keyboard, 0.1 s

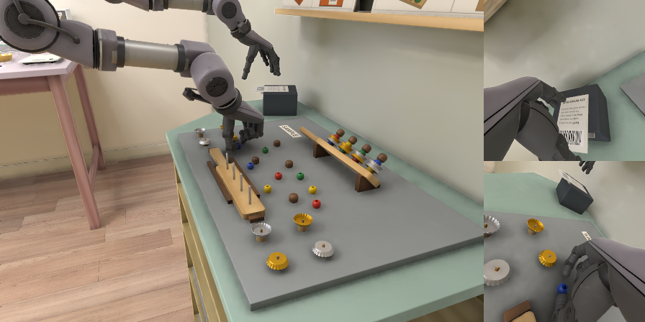R -12 336 752, 0 100 0, 59 0 80, 14, tips 15 26 108, 23 67 109, 5 43 74, -11 40 66, -27 37 59. L 56 221 1071, 0 100 0, -90 0 -44, 96, tips 15 12 123, 26 -105 124, 5 -106 125, -16 -106 122, -40 -102 103. Base. Camera 351, -1 45 90, 100 2 0

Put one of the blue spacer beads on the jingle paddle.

-
